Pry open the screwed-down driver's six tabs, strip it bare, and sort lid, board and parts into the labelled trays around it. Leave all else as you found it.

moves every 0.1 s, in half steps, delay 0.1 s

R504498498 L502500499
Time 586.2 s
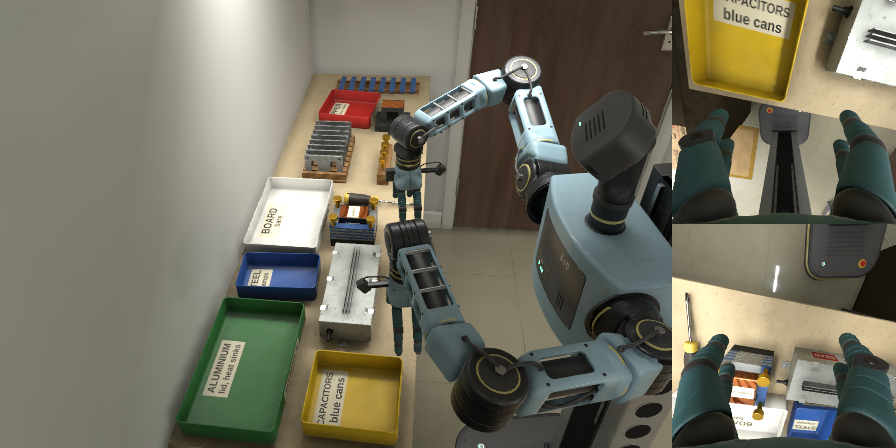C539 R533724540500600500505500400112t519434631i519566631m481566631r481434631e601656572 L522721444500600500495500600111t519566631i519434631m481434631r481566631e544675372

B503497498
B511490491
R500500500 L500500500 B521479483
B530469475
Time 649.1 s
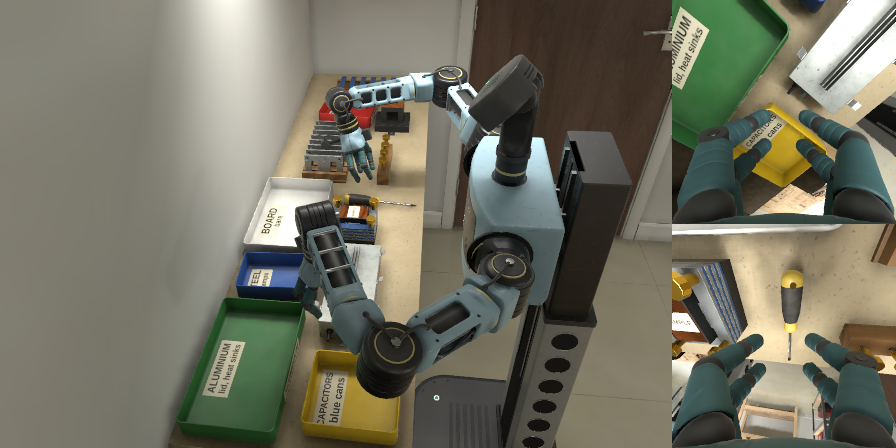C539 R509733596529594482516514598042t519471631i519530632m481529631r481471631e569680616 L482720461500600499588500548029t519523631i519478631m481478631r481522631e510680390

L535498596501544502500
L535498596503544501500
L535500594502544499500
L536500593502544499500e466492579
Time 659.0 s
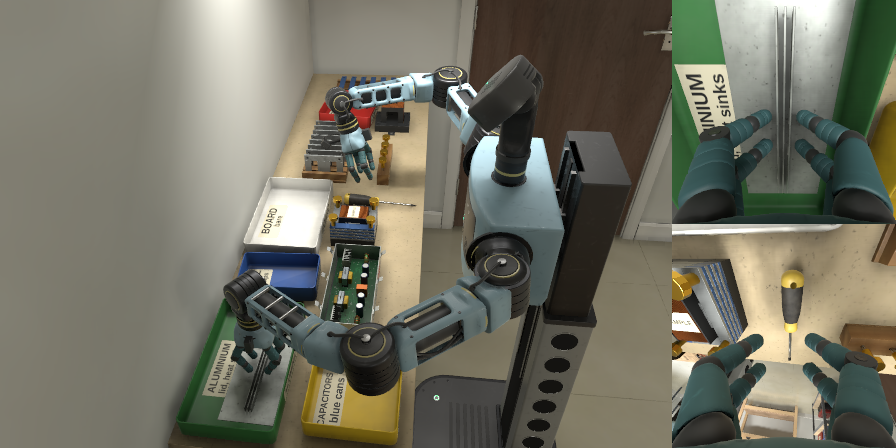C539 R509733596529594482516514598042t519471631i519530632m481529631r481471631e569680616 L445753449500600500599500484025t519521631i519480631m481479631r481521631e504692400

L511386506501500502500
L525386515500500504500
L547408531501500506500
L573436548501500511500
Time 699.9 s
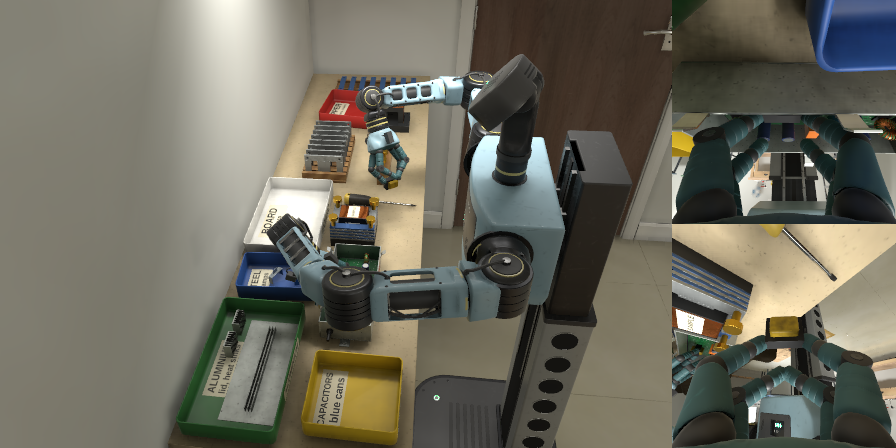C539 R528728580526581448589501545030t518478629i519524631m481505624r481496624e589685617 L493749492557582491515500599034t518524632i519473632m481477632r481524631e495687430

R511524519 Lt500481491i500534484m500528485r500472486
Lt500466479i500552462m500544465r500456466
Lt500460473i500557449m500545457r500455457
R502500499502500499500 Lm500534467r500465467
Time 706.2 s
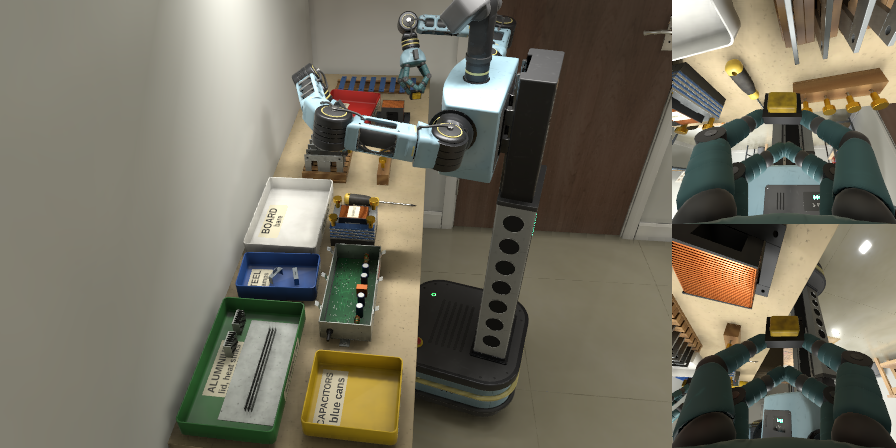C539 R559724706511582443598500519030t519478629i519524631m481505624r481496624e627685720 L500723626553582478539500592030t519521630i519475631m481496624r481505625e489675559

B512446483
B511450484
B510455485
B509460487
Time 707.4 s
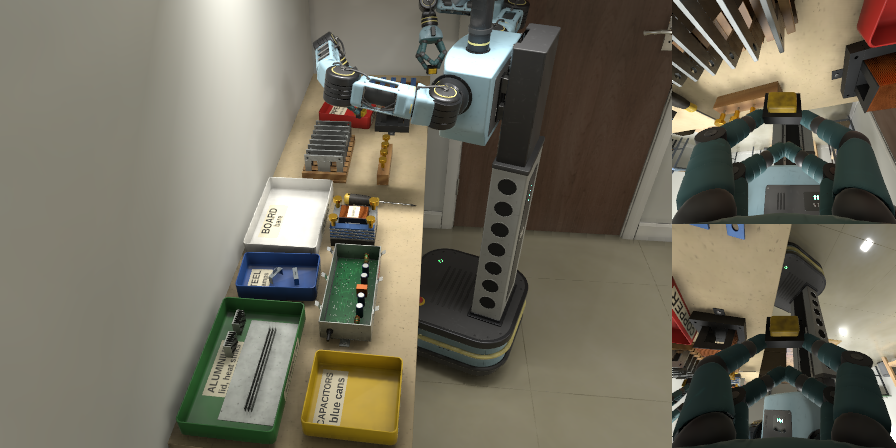C539 R577724749505582443600500509030t519478629i519524631m481505624r481496624e648685760 L512723675551582473547500588030t519521630i519475631m481496624r481505625e495675613

hold
hold
hold
hold
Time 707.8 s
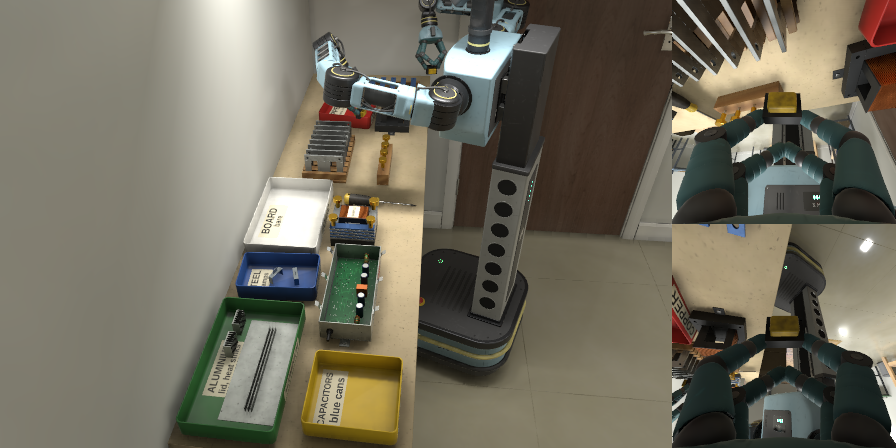C539 R577724749506582443600500509030t519478629i519524631m481505624r481496624e648685760 L512723675551582473547500588030t519521630i519475631m481496624r481505625e495675613

hold
hold
L498498505500492500500
L493498519500480500500t500459475i501557443
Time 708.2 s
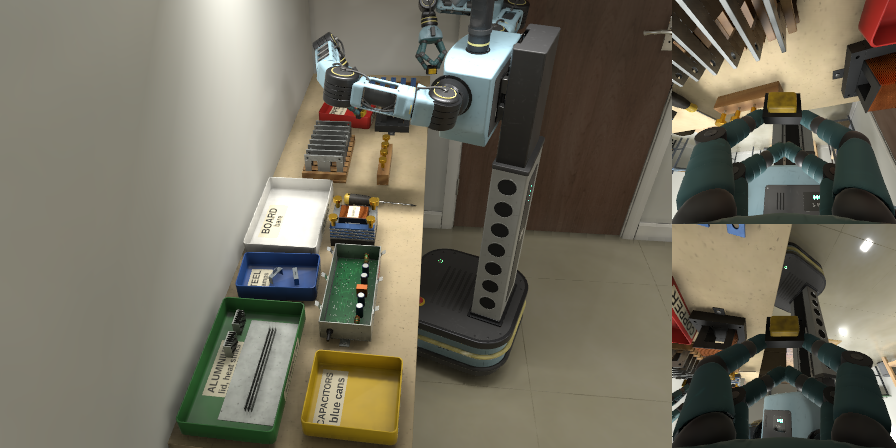C539 R577724749506582443600500509030t519478629i519524631m481505624r481496624e648685760 L512723675551582473547500588030t519521630i519475631m481496624r481505625e495675613

L483498541500456500500i501557443
Rt499542475i500444443 L474500563500434500500i501557443
L464500589501406502500i501557443
L455500609501386502500i501557443
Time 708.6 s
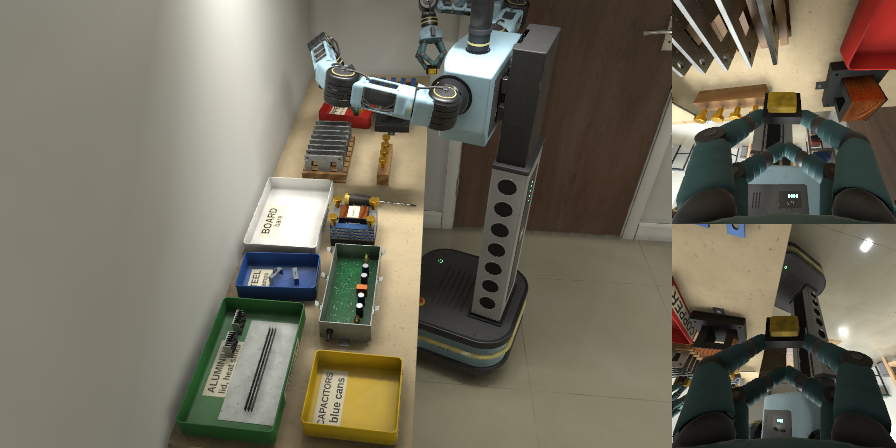C539 R577724749506582443600500509030t518477630i519524631m481505624r481496624e648685760 L509723682556582485525500597030t519521630i519475631m481496624r481505625e495676614

L451498624501370502500i501557443
L448496632503364501500i501557443
L449498633503360501500i501557443e504482505
L449502633503362501500i501557443e509474516
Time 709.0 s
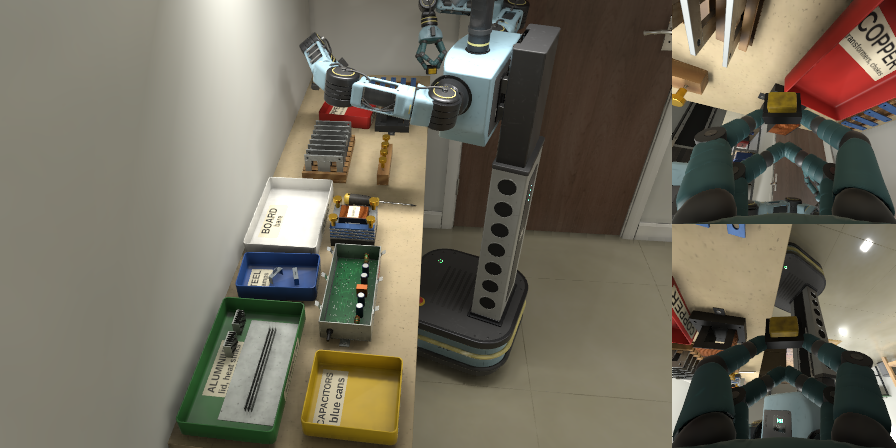C539 R577724749506582443600500509030t517477630i519524631m481505624r481496624e648685760 L502723702552583522460501592030t519521630i519475631m481496624r481505625e495676616

L455524622504374500500i501557443e512478525
L463550605504390500500t499459475i501557443
L472566579504416500500i501557443
L480566553504442500500i501557443
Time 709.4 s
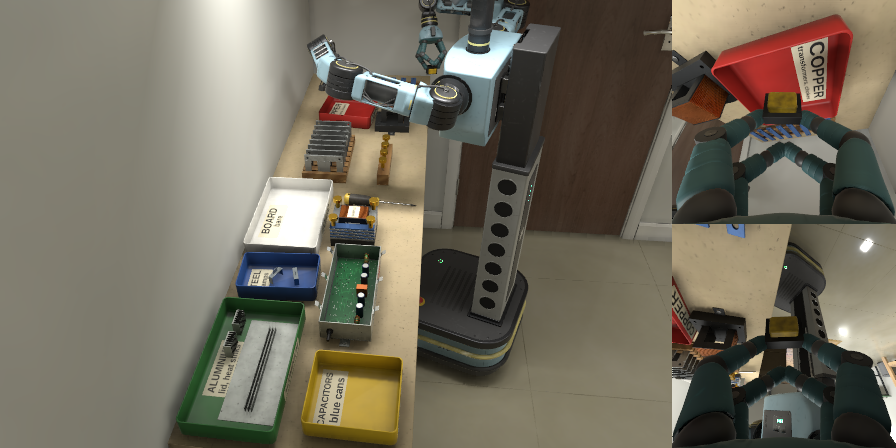C539 R577724749506582443600500509030t517477630i519524631m481505624r481496624e648685760 L495728721528583549412500548030t518521630i519475631m481496624r481505625e497673619

L489548529503466501500t501459475i501557442
Li501557442
Li501557442
Li501557442
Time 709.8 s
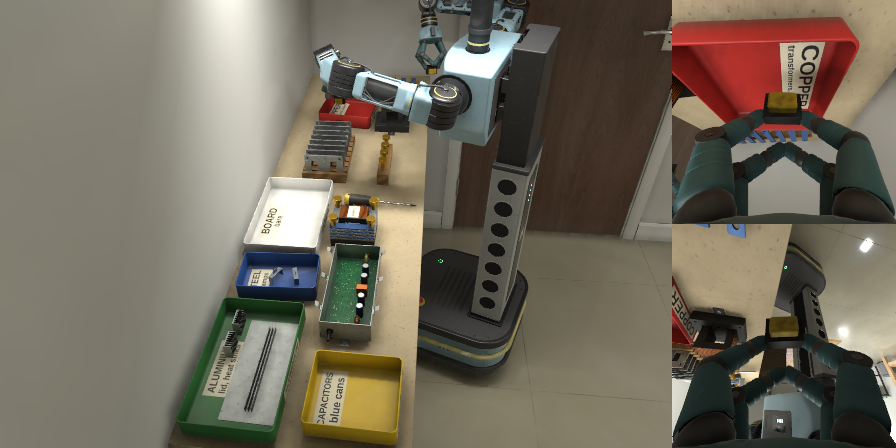C539 R577724749506582443600500509030t517477630i519524631m481505624r481496624e648685760 L493735727518582554405500531030t518521630i519475631m481496624r481505625e498674623

Li501557442
Li501557442
L501500497i501557442
L501506497500498500500i501557442
L502518499i501557442
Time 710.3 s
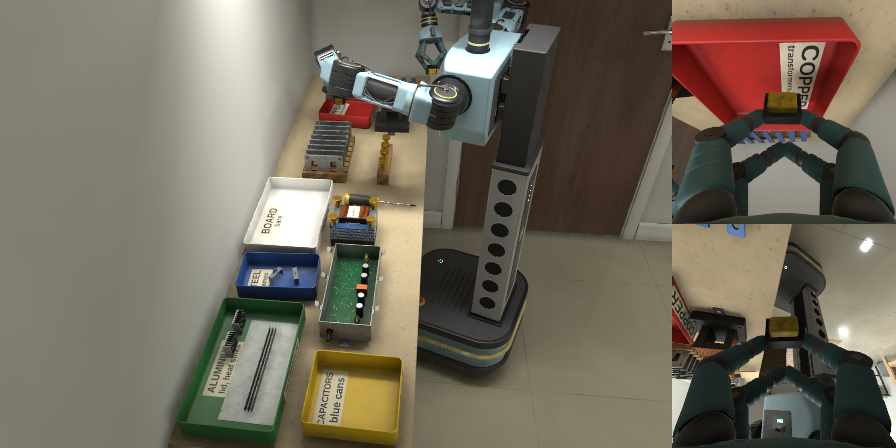C539 R577724749506582443600500509030t517477630i519524631m481505624r481496624e648685760 L493736727517582555405500530030t519521630i519475631m481496624r481505625e498674623

L504544498i501557442
L502564499i501557442
L501572497i501557442
L501566497i501557442
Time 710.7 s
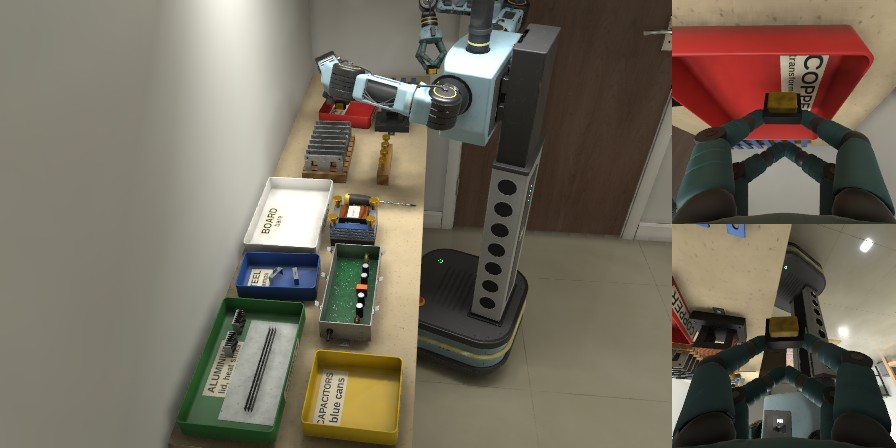C539 R577724749506582443600500509030t517477630i519524631m481505624r481496624e648685760 L493743728517582554404500529030t519521630i519475631m481496624r481505625e498677624

L503550497i501557442
L503534497t500467484i502552461m500530474r500469474
Lt500488496i501522492m500512493r500488493
L501508497t500501500i500499500m500499500r500501500
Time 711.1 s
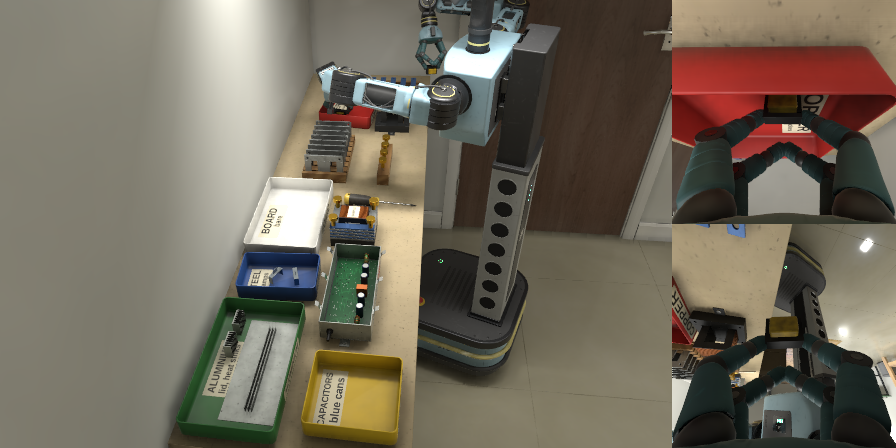C539 R577724749506582443600500509030t517477630i519524631m481505624r481496624e648685760 L493751727517582555404500529030t519522630i519475631m481496624r481505625e499682625

Lt500503500i500497500m500497500r500503500
Rt502542475i499444442 Lt500504500i500495500m500496500r500504500
Lt500509501i500492500m500483504r500516504
L501500497502500499500t500509501i500494500m500480506r500519505
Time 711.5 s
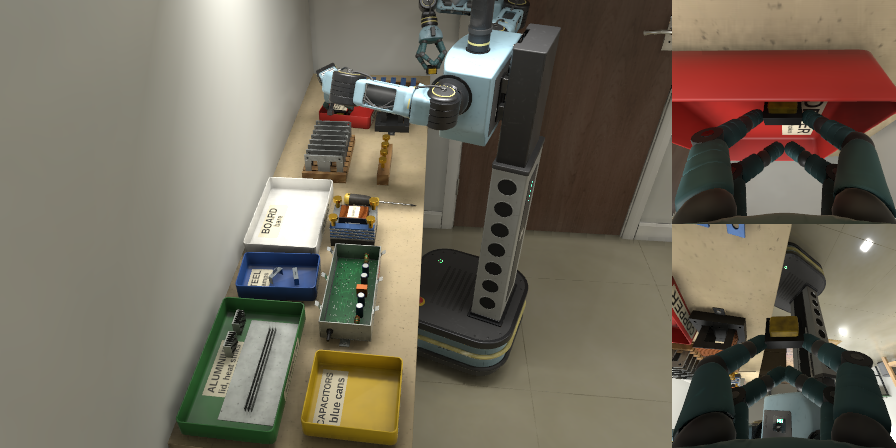C539 R577724749506582443600500509030t519477630i519524631m481505624r481496624e648685760 L493751727517582555404500529039t519526630i519471631m481492625r481509625e499683626

Lt500503501i500499500m500482505r500517505
L500498496m500488503r500511502
Lr500506501
hold
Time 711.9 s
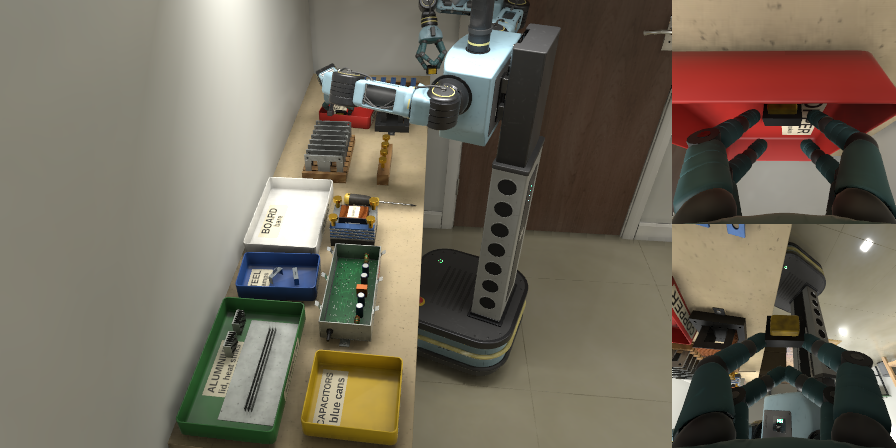C539 R577724749506582443600500509030t520477630i519524631m481505624r481496624e648685760 L493751727517582555404500529047t519531631i519468631m481472631r481528631e498683625

Lr500502501
Lm500499500
Lm500499500r500501500
hold
Rt498542476i499444442
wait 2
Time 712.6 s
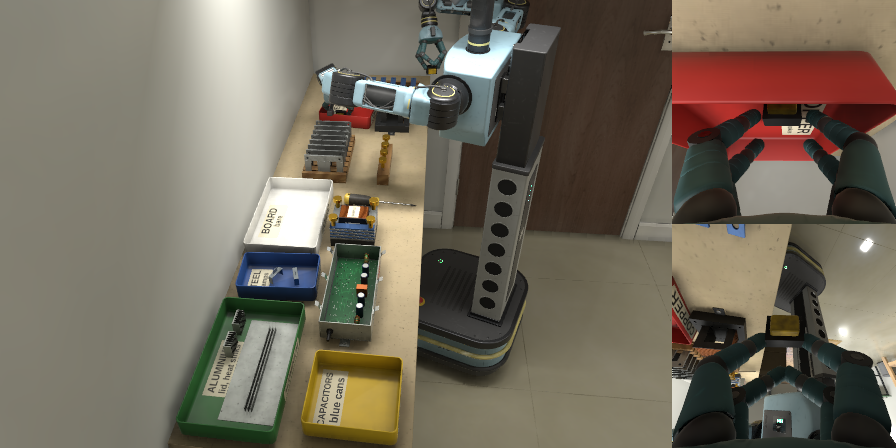C539 R577724749506582443600500509030t520477630i519524631m481505624r481496624e648685760 L493751727517582555404500529046t519531631i519468631m481470631r481531631e498683625

R491498495500502500500 L501478497
R475498494500504500500 L501456497
R448498489500508500500 L500420496
R420498484500512500500 L500394491
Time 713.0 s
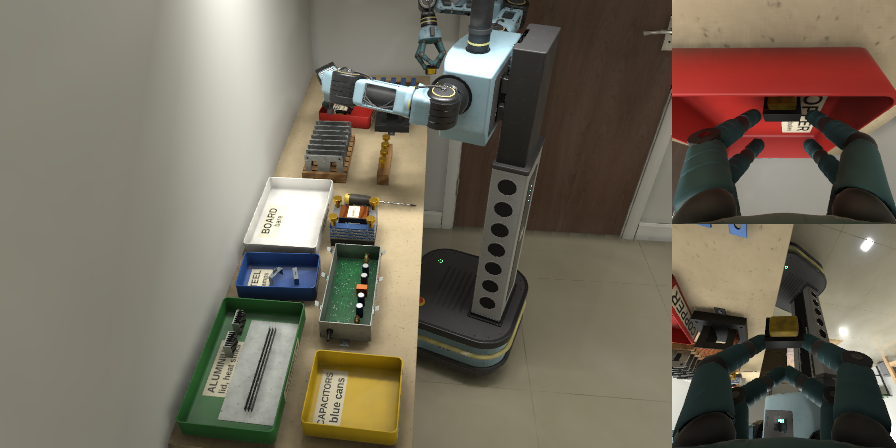C539 R576724749505582443600500509030t518477630i519523631m481505624r481496624e647685760 L493749727517582555404500529046t519531631i519468631m481470631r481531631e498682625

R386498478500516500500 L497390470
R359498472501520502500 L493402446
R337498467501524502500 L485434410
R325498464503528501500 L478462376
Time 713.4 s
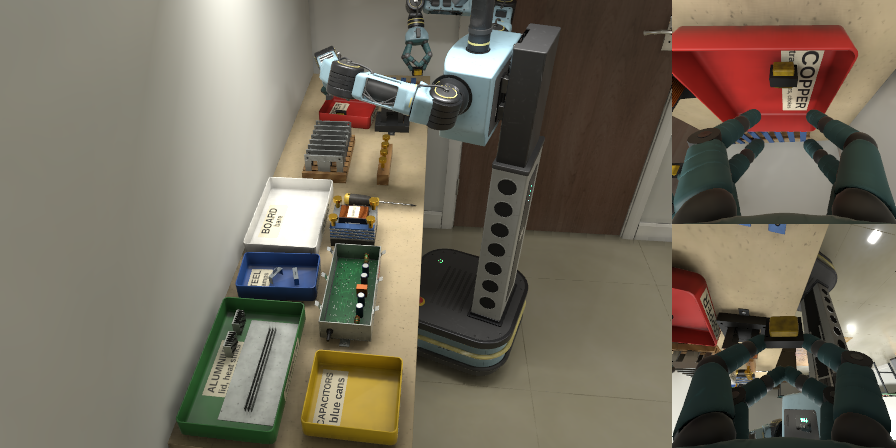C539 R561724747502581442600499502030t518477630i519523631m481505624r481496624e635684765 L492734724516582555404500529046t519531631i519468631m481469631r481531631e497673620

R320498462501528502500 L470484344e481474359
R318498463501528502500e350488499 L468494325e491484341
R320500464501528502500 L467498315e503496334
R328504465501528502500 L469498314
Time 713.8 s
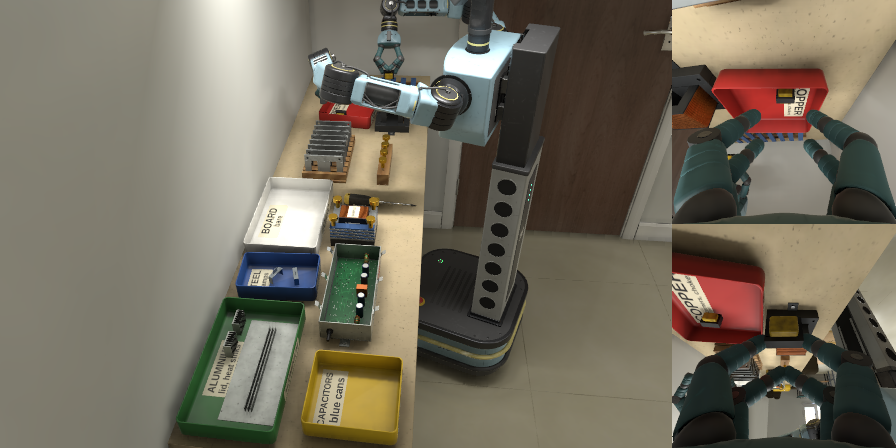C539 R533724742494581442599499488030t518477630i519523631m481505624r481496624e613683768 L487729704516582556404499529046t519531631i519468631m481469631r481531631e494668599

R345524470503526503500 L472500330
R368548473503522503500 L478502352
R403562481502516504500 L484502389
R432564487501512502500 L489502424
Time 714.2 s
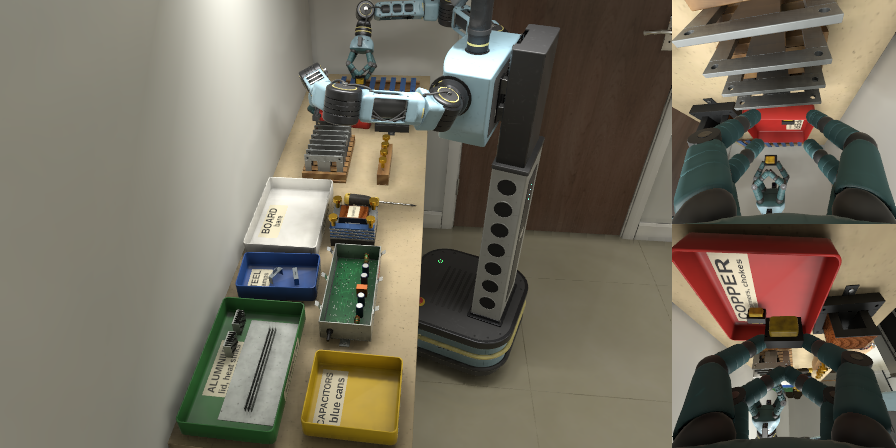C539 R508727738487582444597499476030t518477630i519523631m481505624r481496624e592682764 L482729677516581556404499529046t519531631i519468631m481469631r481531631e496669575

R462546493 L495500456
hold
L502500490
hold
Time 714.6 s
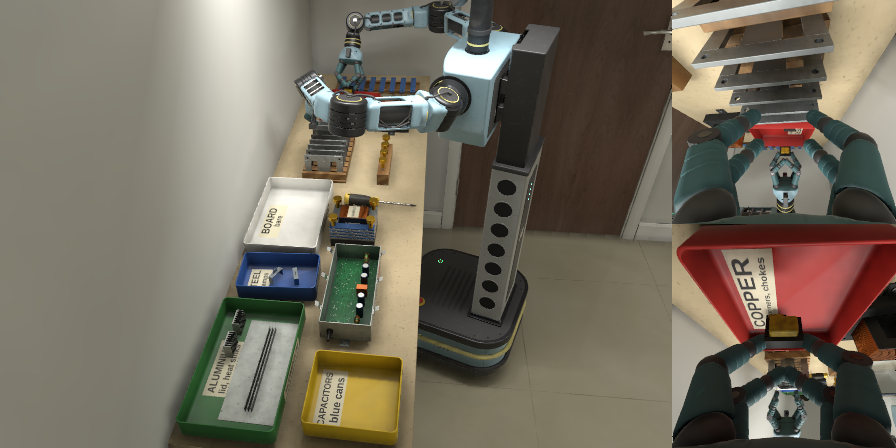C539 R499735736484582445596499471030t518477630i519523631m481505624r481496624e585685761 L481729668517581555404500529046t519531631i519468631m481469631r481531631e499671567

hold
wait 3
R504498500 L502498499
L503498501
hold
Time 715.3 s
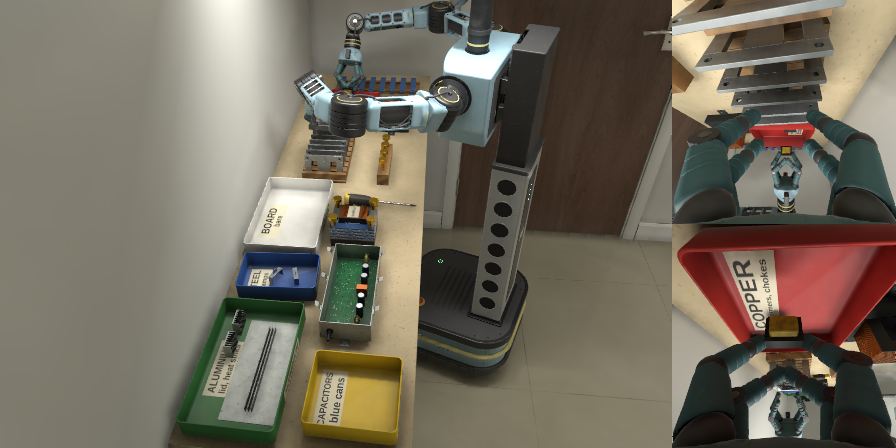C539 R499736736483582445596500471030t518477630i519523631m481505624r481496624e585686761 L480729668517582555404500529046t519531631i519468631m481469631r481531631e499671567

hold
L502498499
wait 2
R503506501
R503518503501498502500
R503542503
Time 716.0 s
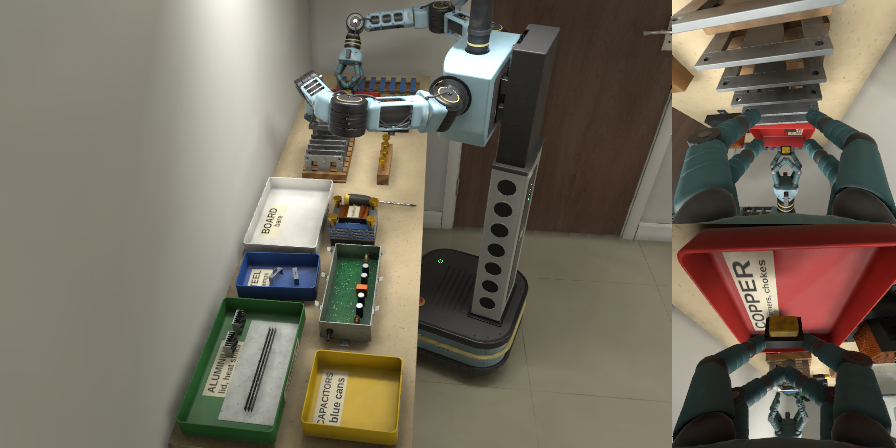C539 R499736736483582445596500471030t518477630i519523631m481505624r481496624e585686761 L481729668517582555404500529046t519531631i519468631m481469631r481531631e499671567

R503564501
R503572501
R504566498
R504550498
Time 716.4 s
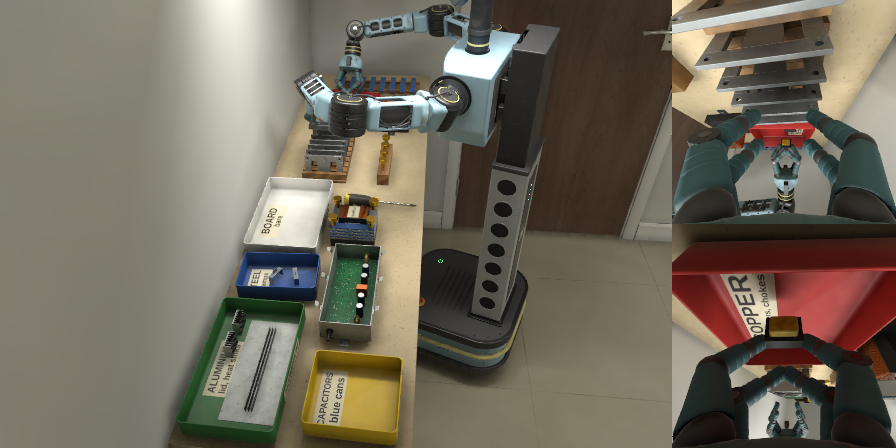C539 R499744737483582445596500472030t518477630i519523631m481505624r481496624e585689761 L481729668517582555404500529046t519531631i519468631m481469631r481531631e499671567

R504534498t500534484i499450461m500469474r500530474
Rt500513496i499479492m500488493r500512493
R502508499t500499500i500501500m500501500r500499500
Rt500497500i500503500m500503500r500497500
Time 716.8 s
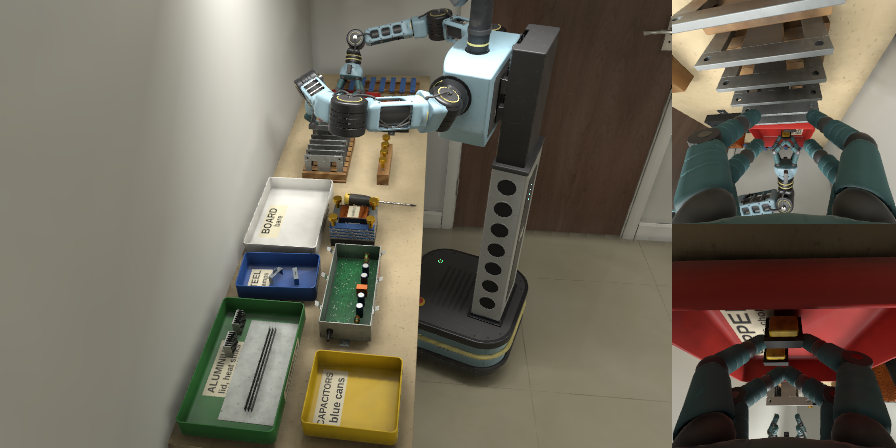C539 R499751737483582445596500472031t518476630i519524631m481505625r481496624e584692760 L481729668517582555404500529046t519531631i519468631m481469631r481531631e499671567

Rt500495500i500504500m500504500r500496500
Rt500492500i500507500m500516504r500483504
Rt500493501i500507500m500519505r500480505
Rt500498501i500503501m500517505r500482505
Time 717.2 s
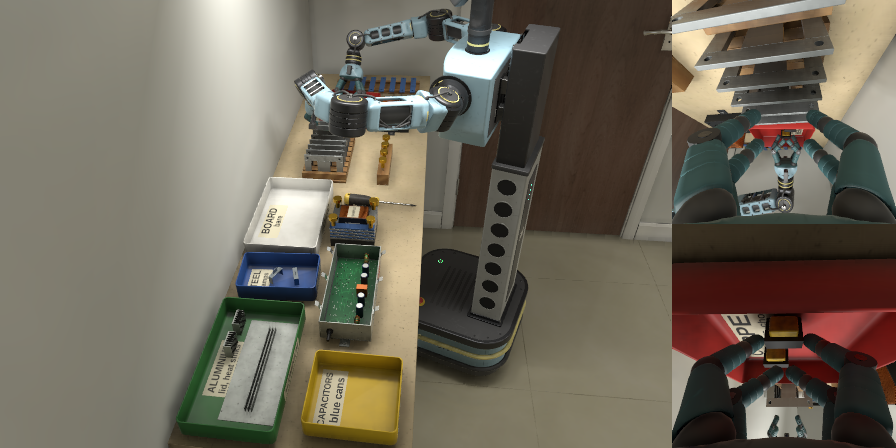C539 R499751737483582445596500471042t518471630i519529631m481512626r481489626e584692760 L481729668517582555404500529046t519531631i519468631m481469631r481531631e499671567

Ri500500501m500511502r500489502
Ri500499500m500506501r500494501
Rm500504501r500496501
hold
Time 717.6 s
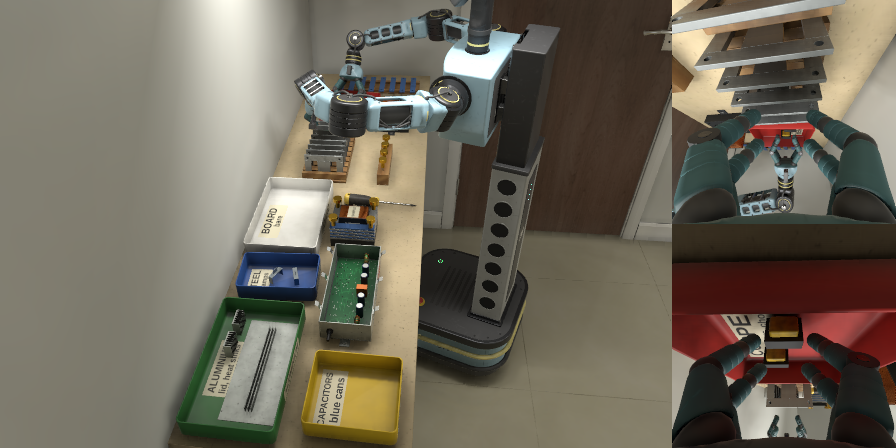C539 R499751737483582445596500471047t518468631i519532632m481528630r481472630e584692760 L481729668517582555404500529046t519531631i519468631m481469631r481531631e499671567

hold
Rm500501500
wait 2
R502478499 L502490499
R502454499 L502482499
R504416500 L502482499
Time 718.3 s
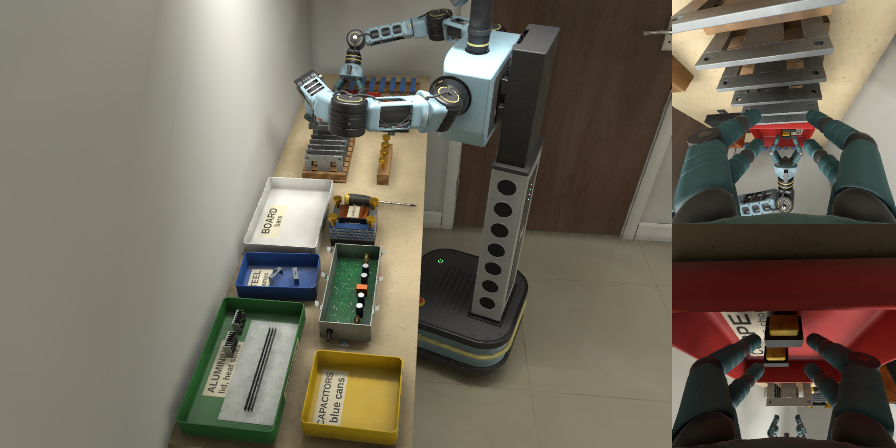C539 R499750737483582445596500471046t518469631i519531631m481531631r481469631e584692760 L480728668517582555404500529046t519531631i519468631m481469631r481531631e499671567

R511390504
R530382513e529448515 Le499498503
R556392525
R592422541
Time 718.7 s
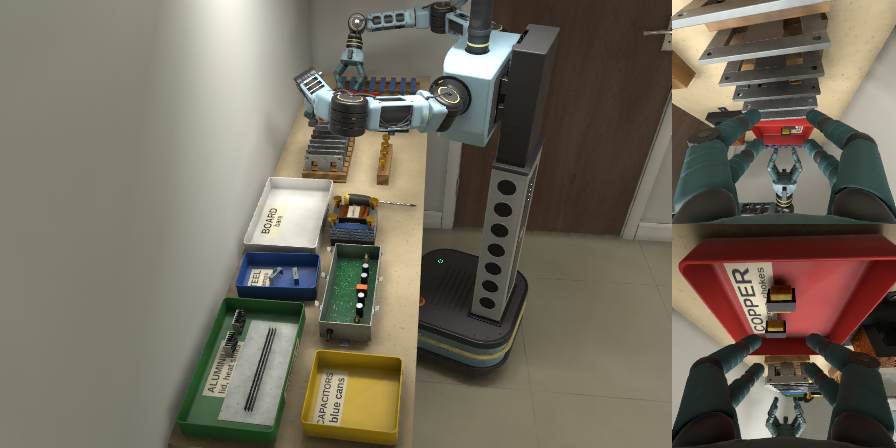C539 R502734738483582446596501471046t518469631i519531631m481531631r481469631e587686762 L480727668517582555404500529046t519531631i519468631m481469631r481531631e499671567

R624454559
R651478574
R663492581
R658498575
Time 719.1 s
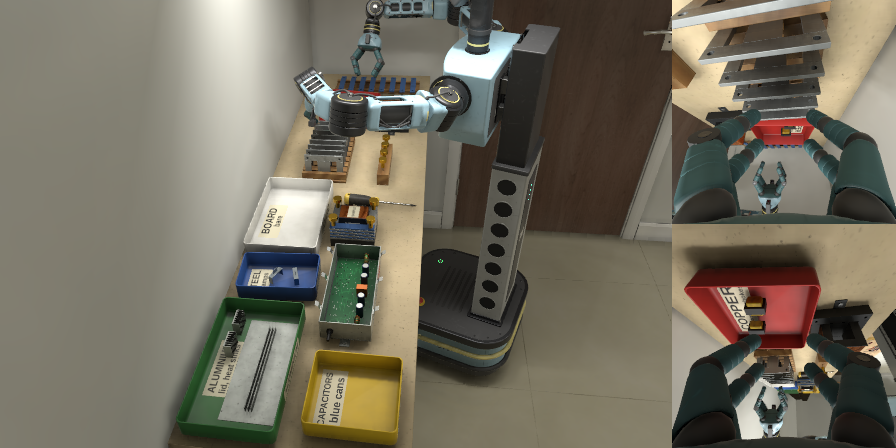C539 R520727747482582446596501471046t518469631i519531631m481531631r481469631e603682767 L481727668517582555404500529046t519531631i519468631m481469631r481531631e499670567

R640500565
R608500549
R578500535
R544500519
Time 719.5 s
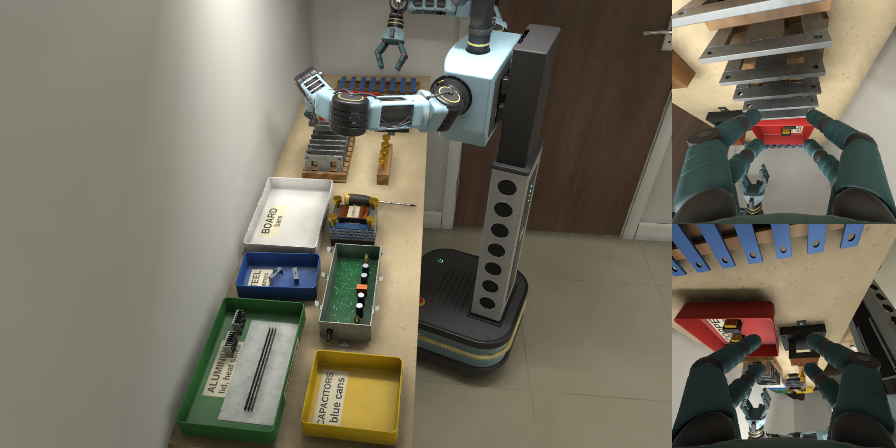C539 R540726757482582445596501471046t518469631i519531631m481531631r481469631e623684768 L481727668517582555404500529046t519531631i519468631m481469631r481531631e499671567

R522500510
R510500502
hold
hold
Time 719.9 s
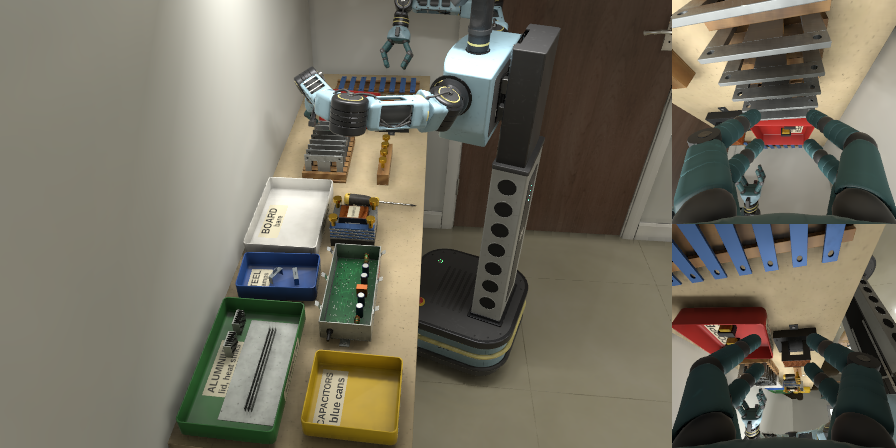C539 R544727759483582445596501471046t518469631i519531631m481531631r481469631e627684767 L481727668517582555404500529046t519531631i519468631m481469631r481531631e499671567

hold
B500501500
B498506503
B495517509
B491529517
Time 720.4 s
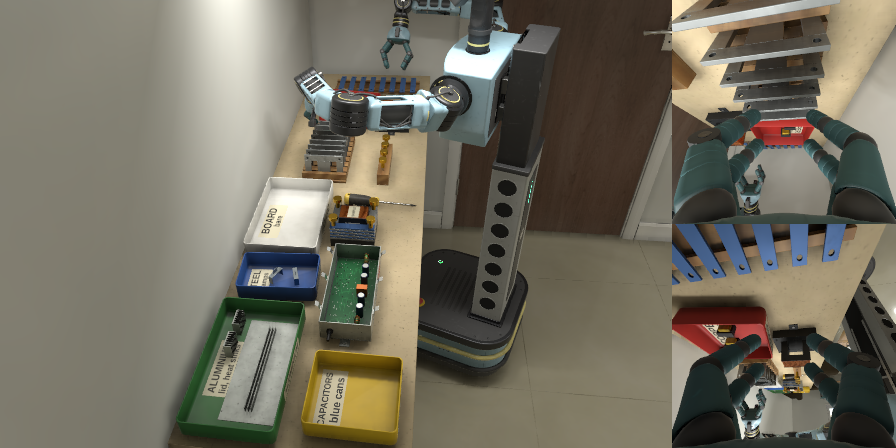C539 R544727758484582445596500472046t518469631i519531631m481531631r481469631e627684766 L480727666517582555404500529046t519531631i519468631m481469631r481531631e499670566

B488540523
B485549528
B483556531
B481561534
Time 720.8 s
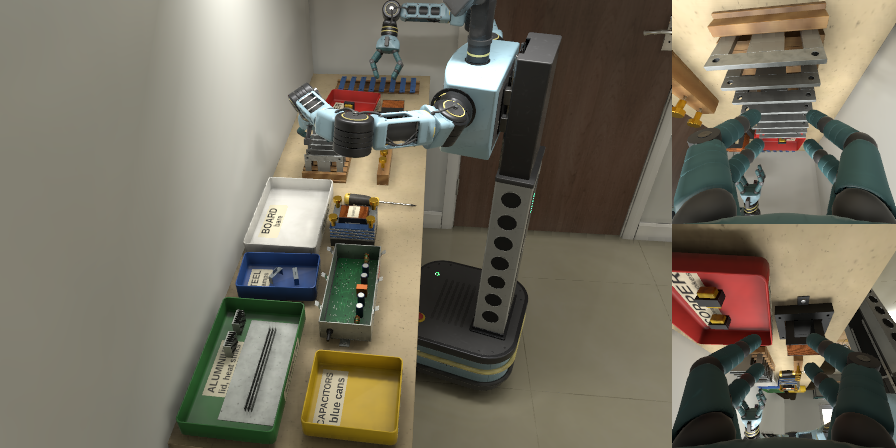C539 R532726734488582444598500479046t518469631i519531631m481531631r481469631e616684751 L475727638513582556402500522046t519531631i519468631m481469631r481531631e501671543

B480562535
B480562535
B482559533
B484553530
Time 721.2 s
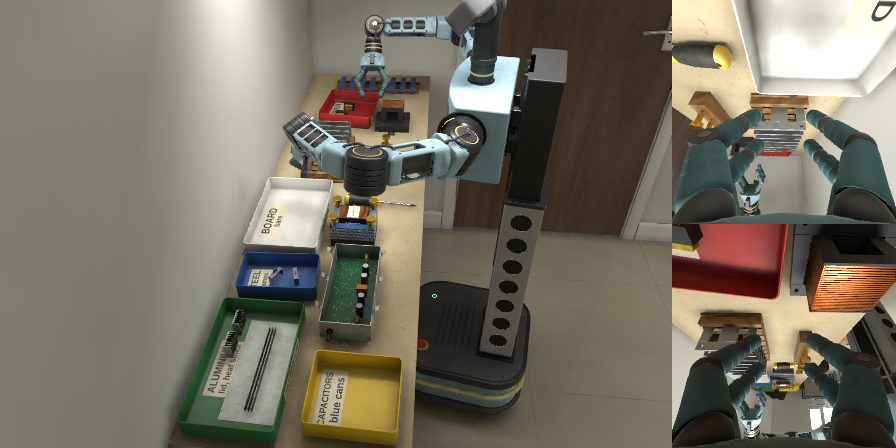C539 R518726698494582443599500489046t518469631i519531631m481531631r481469631e600684725 L472727597507582557401500512046t519531631i519468631m481469631r481531631e507670506

B486545526
B488536521
B492525515
B496513508
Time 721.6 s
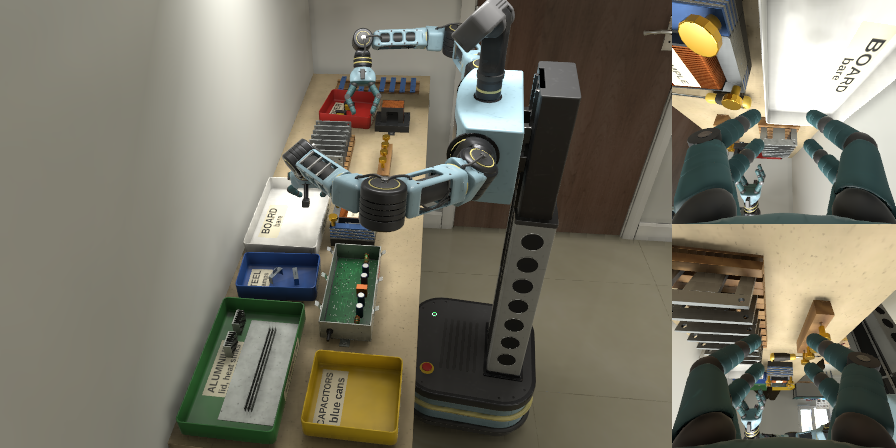C539 R511726673498582443600500496046t518469631i519531631m481531631r481469631e589684704 L471727569503581558400500504046t519531631i519468631m481469631r481531631e514671478

B499507504
B500512506
B500524512
B499537519
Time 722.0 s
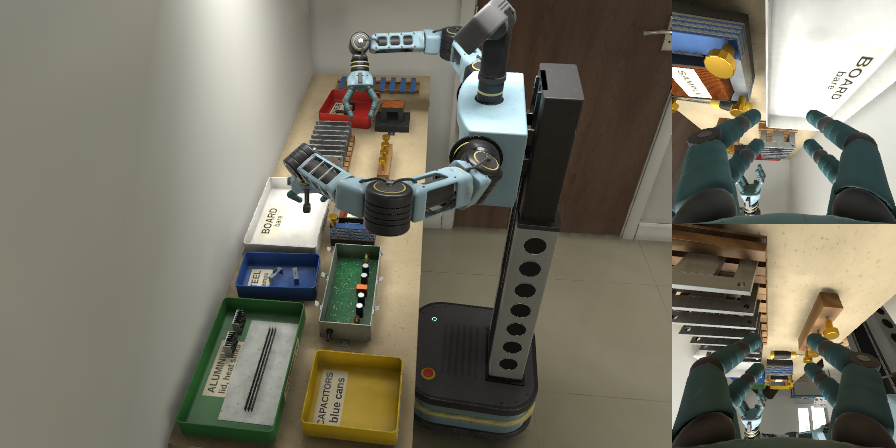C539 R508727668499581442600500498046t518469631i519531631m481531631r481469631e586684698 L471727564502582557400500503046t519531631i519468631m481469631r481531631e516670471

B498548525
B497557530
B497562533
B497565535
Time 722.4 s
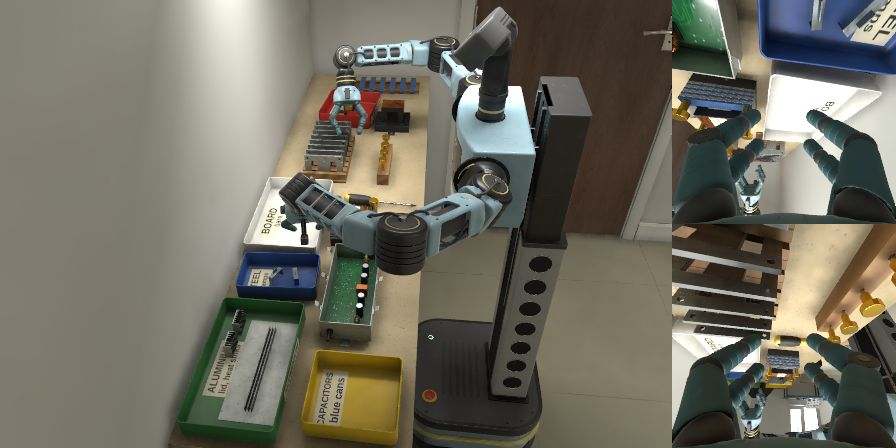C539 R497726638503582443600500506046t518469631i519531631m481531631r481469631e574684678 L468727531497582558400500495046t519531631i519468631m481469631r481531631e520671447

B497565535
B497563534
B497559531
B497552528
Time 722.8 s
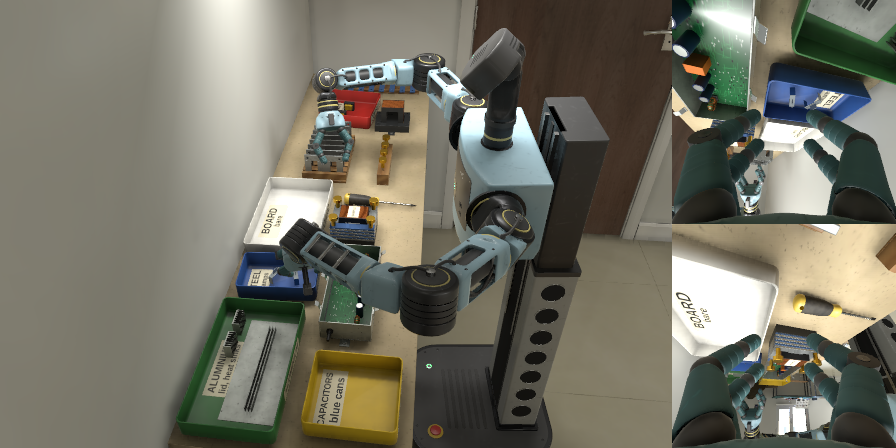C539 R486727601509582443599500516046t518469631i519531631m481531631r481469631e559684648 L469727491491582557401500485046t519531631i519468631m481469631r481531631e529670412

B498543523
B499532517
B499520510
hold
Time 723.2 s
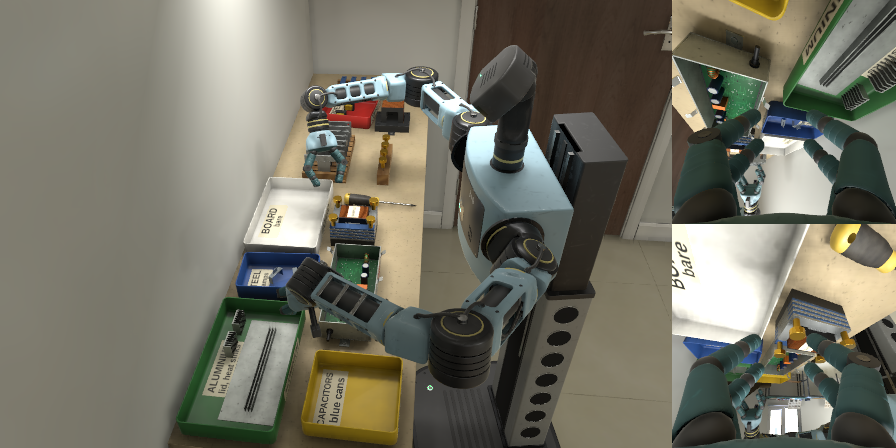C539 R482726576513582444597500522046t518469631i519531631m481531631r481469631e550684627 L471727466488581557402500478046t519531631i519468631m481469631r481531631e537670389

hold
hold
hold
hold
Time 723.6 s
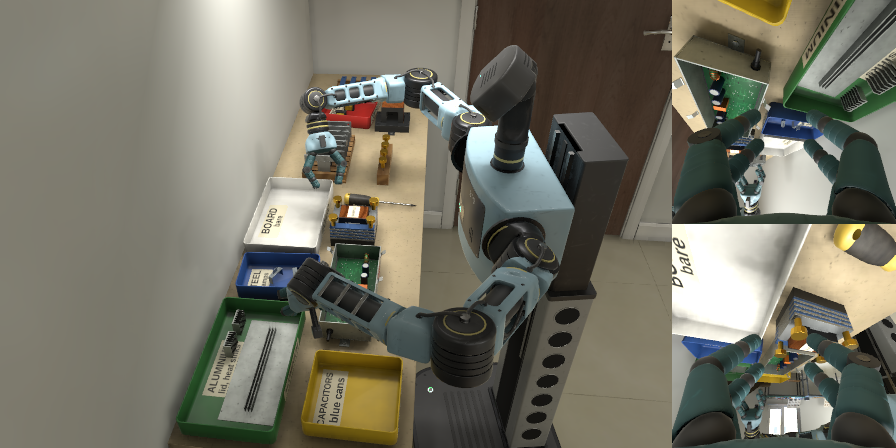C539 R482727577513582444597500523046t518469631i519531631m481531631r481469631e550684625 L471727466488582556402500478046t519531631i519468631m481469631r481531631e538670387

L505500496t500499500i500502500m500501500r500499500
L511498506496504495500t500495500i500511500m500510500r500490500
L522498519490510492500t500495500m500505500
L541498536476520482500t500495500i500506500m500505500r500495500
